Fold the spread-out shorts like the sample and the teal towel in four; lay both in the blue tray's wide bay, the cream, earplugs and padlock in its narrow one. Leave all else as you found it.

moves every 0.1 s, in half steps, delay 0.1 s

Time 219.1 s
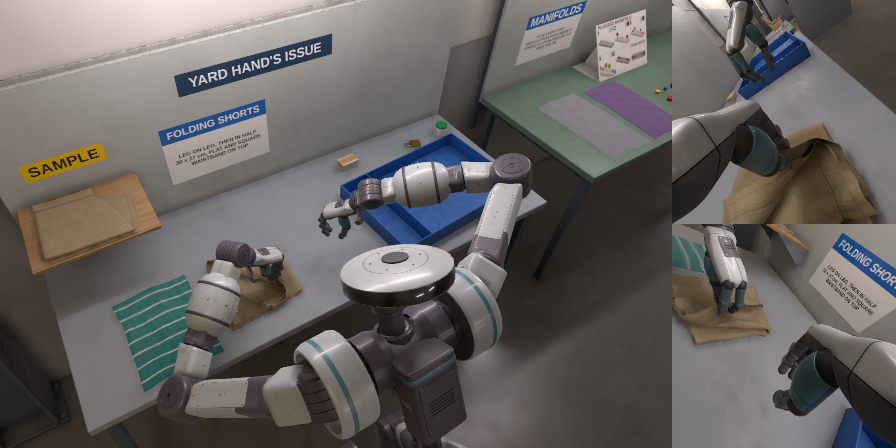C547 R510845563500600500409500541030t521533653i530583655m506584654e643759543 L454862526500600508427505432000t522449654i531434655m505438654e403845406

L526488498511500512500
L528490498514500512500
L530488497514500512500
L531490496515500513500
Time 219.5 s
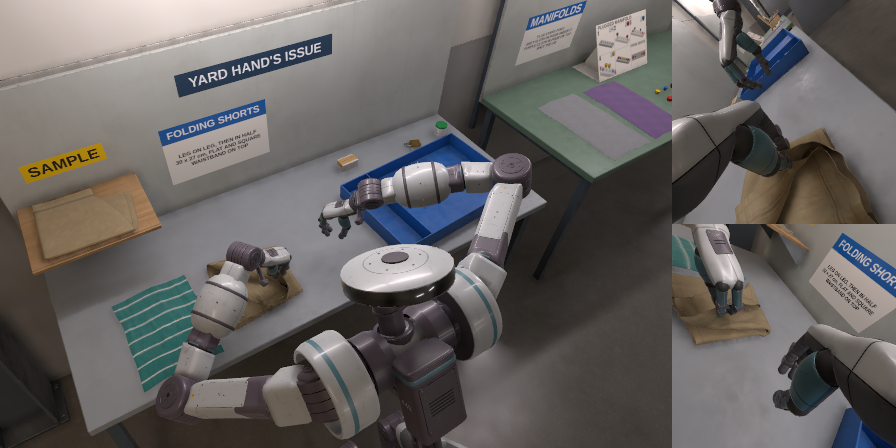C547 R510845563500600499409500541030t521533653i530583655m506584654e643759543 L459860526491598516426505433000t522449654i531434655m505438654e402844405

L533494497515500513500
L534500496516500515500
L534502496516502515500
L536502494518506513500
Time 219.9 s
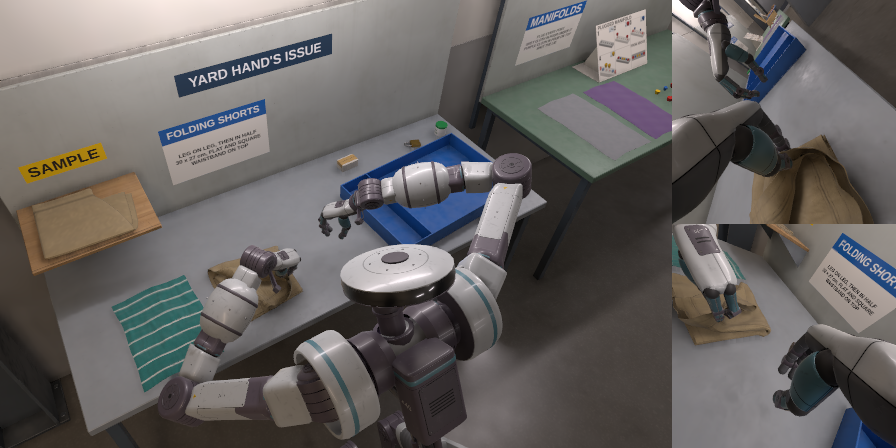C547 R510845563500600499409500541030t521533653i530583655m506584654e643759543 L465859526482595526426504433000t522449654i531433655m505438654e403846405

L537504496518506513500
L536506494516506515500
L536506494516506515500
L533506494515506513500
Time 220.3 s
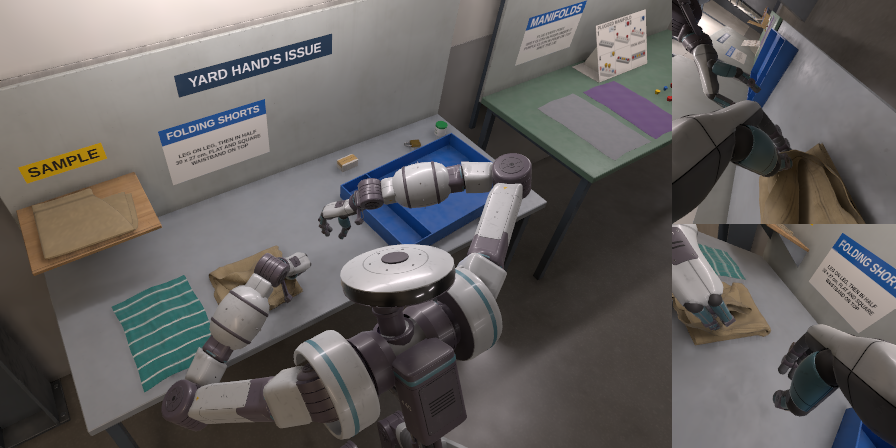C547 R510845563500600500409500541030t521533653i530583655m506584654e643759543 L472859526474589538423504436000t522449654i531433655m505438654e405849404

L531508496515504513500
L527510494515504513500
L524512494515504513500
L520510495514504512500
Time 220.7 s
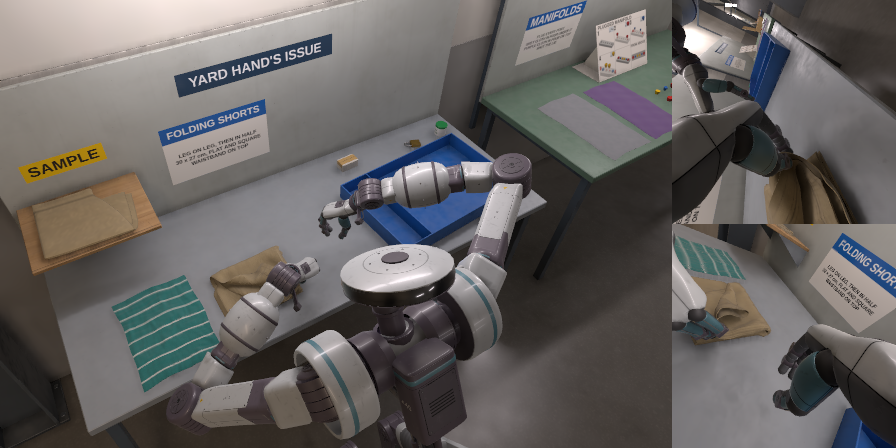C547 R510845563500600499409500541030t521533653i530583655m506584654e643759543 L477861525467582548421504439000t522449654i531433656m505438654e408853403

L519512497512502510500
L516512496512502510500
L516510496512502510500
L513510496511502509500
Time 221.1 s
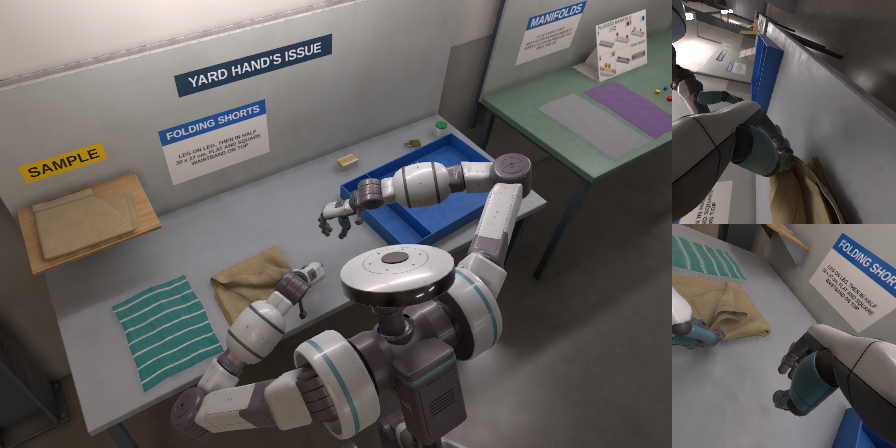C547 R510845563500600500409500541030t521533653i530583655m506584654e643759543 L480862525462574555419503441000t522449654i531433656m505438654e410857400

L510510496510502507500
L506506497
hold
hold
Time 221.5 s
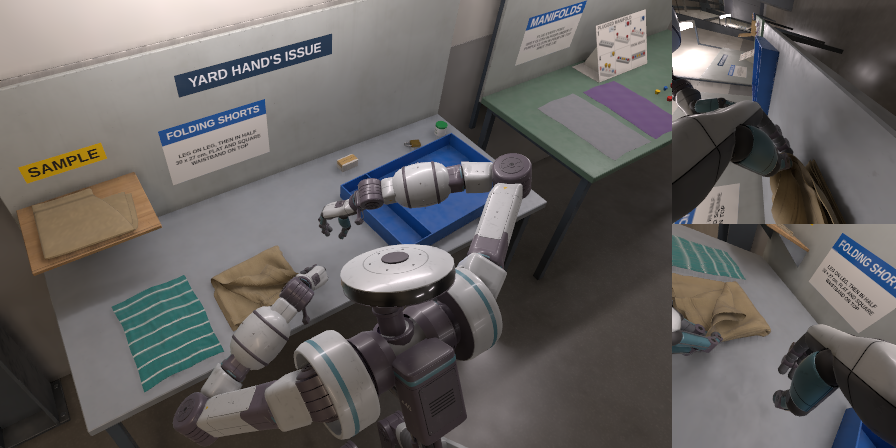C547 R510845563500600500409500541030t521533653i530583655m506584654e643759543 L482864524460570559419502442000t522449654i531433656m505438654e412859398

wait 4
Lt501479492i498515494m501505498
Lt500490495i498508496m501499499
L500502500t499502499i499499499m501494501
Lt499506500i500496499m500492501
Lt500506500m500492501
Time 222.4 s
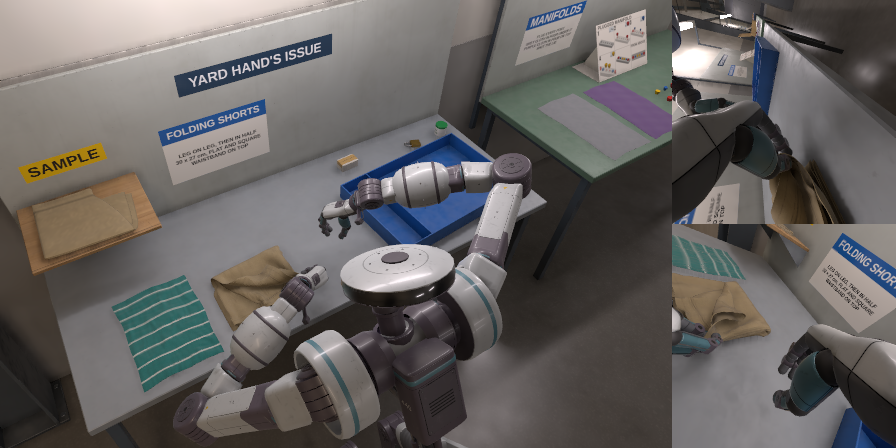C547 R510845563500600500409500541030t521533653i530583655m506584654e643759543 L482864524460570559419502442000t521450653i530432655m506434654e412859398

Lt501505500m500496500
Lt500502500m500499500
hold
Lt500502500i500498500m500498500
hold
Lt500503500i500497500m500496500
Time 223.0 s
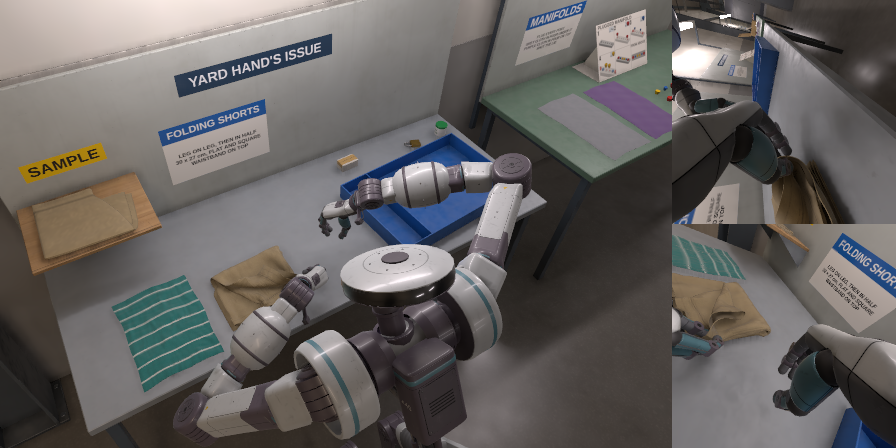C547 R510845563500600500409500541030t521533653i530583655m506584654e643759543 L482864524460570559419502442007t521456653i530429654m506429654e412859398

Lt500503500i500497500m500497500
hold
hold
Lt500503500i500497500m500497500
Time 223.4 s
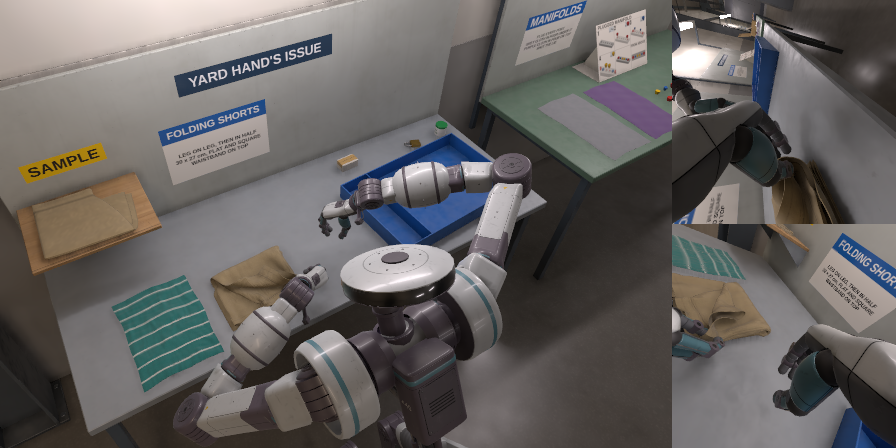C547 R510845563500600500409500541030t521533653i530583655m506584654e643759543 L482864524460570559419502442014t521460653i530425654m506425654e412859398

L500502500
hold
hold
Lt500503500i500497500m500497500
hold
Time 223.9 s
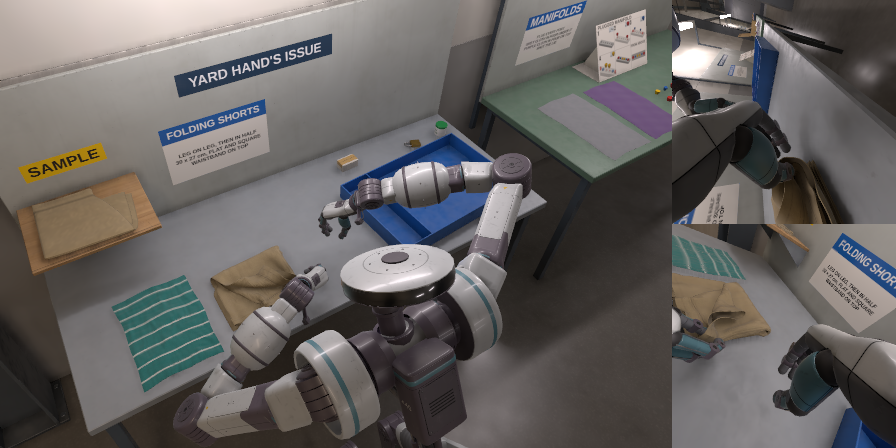C547 R510845563500600500409500541030t521533653i530583655m506584654e643759543 L482864524460570559419502442020t521462653i530422654m506422654e412859398

hold
hold
Lt501503500i500497500m500498500
hold
Lm500498500
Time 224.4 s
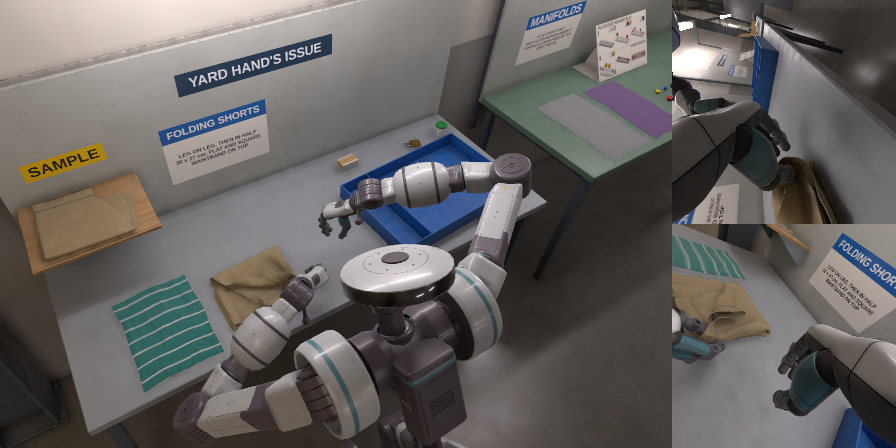C547 R510845563500600500409500541030t521533653i530583655m506584654e643759543 L482864524460570559419502442027t521466653i530418654m506418654e412859398

hold
L503496497t500502500i499498500m500498500
L507488490
L511482485t500503500i500497500m500497500
L511480482
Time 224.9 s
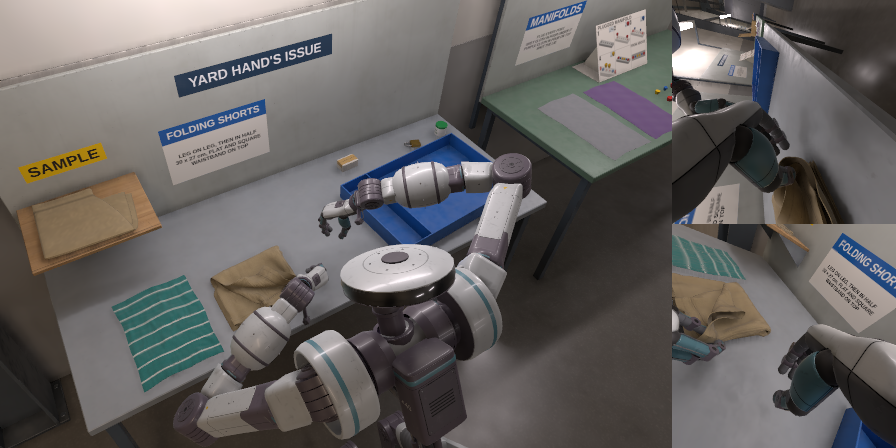C547 R510845563500600500409500541030t521533653i530583655m506584654e643759543 L483863524460570559419502442032t521468653i530416654m506416654e412859398

L509480483t500503500i500497500m500497500
L511478485m500497500
L512478484t500503500i500497500m500497500
L512480484t500503500m500497500
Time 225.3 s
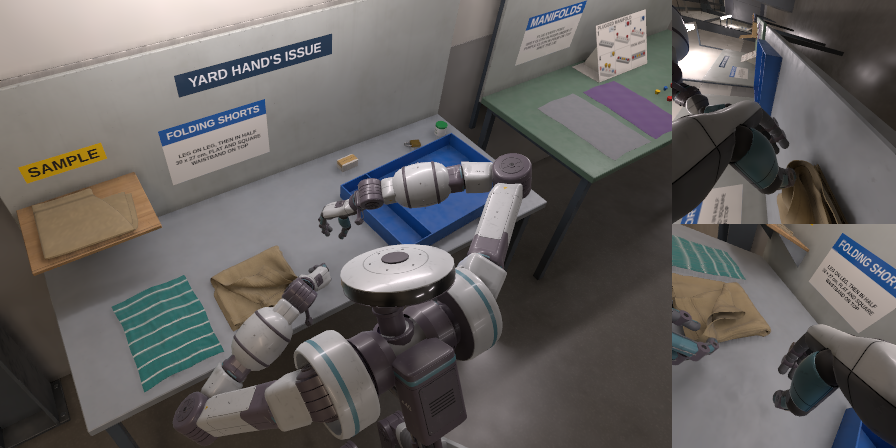C547 R510845563500600500409500541030t521533653i530583655m506584654e643759543 L485859520460570560419503442038t521471653i530413654m506413655e412859398

L509484486i500498500
L505492493
hold
hold
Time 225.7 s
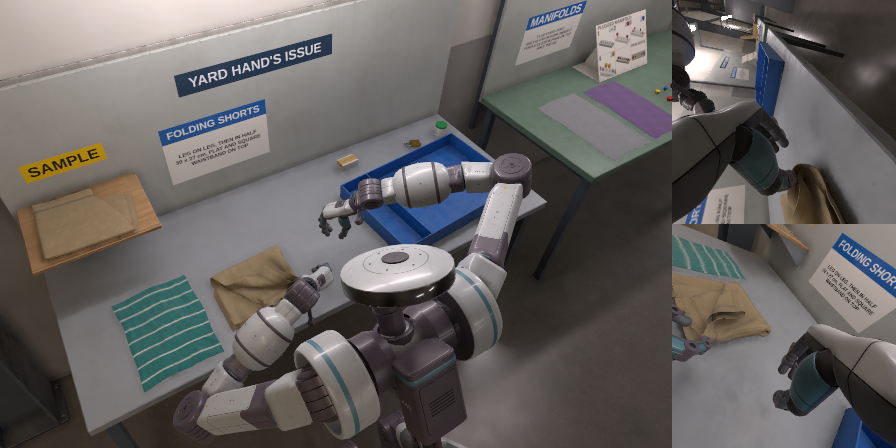C547 R510845563500600500409500541030t521533653i530583655m506584654e643759543 L487856518460570559419503442043t521474653i530410654m505410655e412859399

hold
L494492500494498497500
L490484501492498494500t500502500i500499500m500499500
L481478503489496491500
L479478503488496490500i500498500m500499500
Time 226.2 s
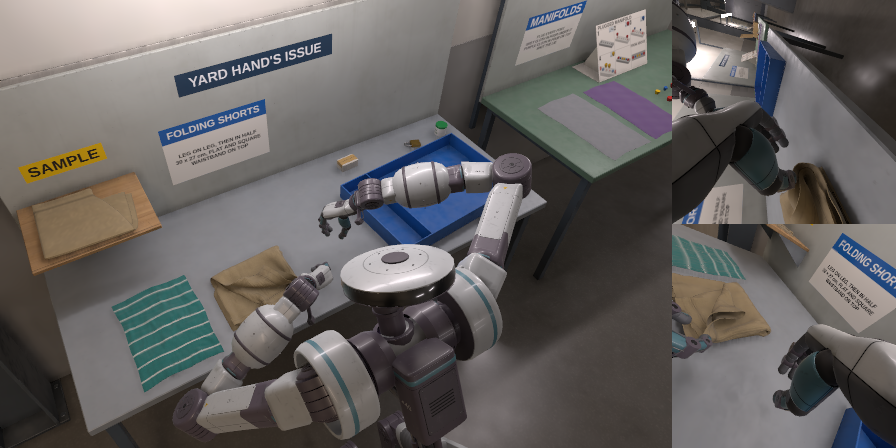C547 R510845563500600500409500541030t521533653i530583655m506584654e643759543 L486855518461572557419502441044t521474653i530410654m505410655e411858401

L476474506485496487500m500498500
L473474506484496485500t500501500i500498500
L468476510484494485500t500502500i500498500m500498500
L464476511484494485500
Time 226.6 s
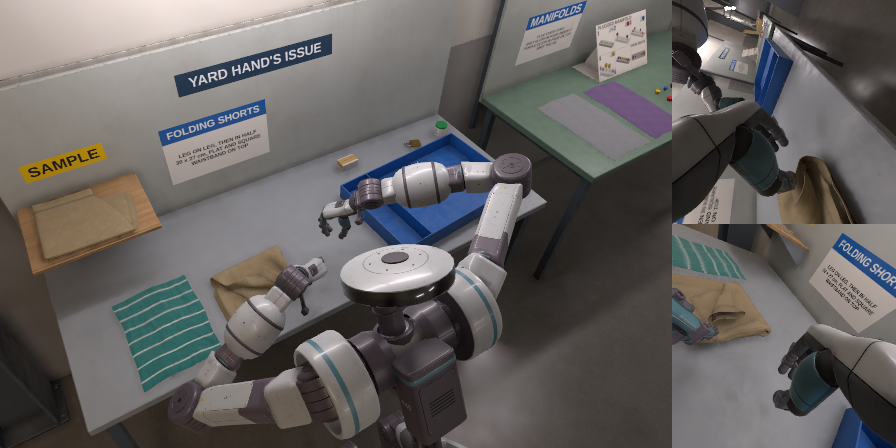C547 R510845563500600500409500541030t521533653i530583655m506584654e643759543 L481850518466580549421504439047t521476653i530408654m505408655e408853404

L461478514482494484500t500503500i500498500m500498500
L458478517481494482500t500502500i500499500
L455486517481494482500t500503500i500498500m500498500
L453488519481494482500
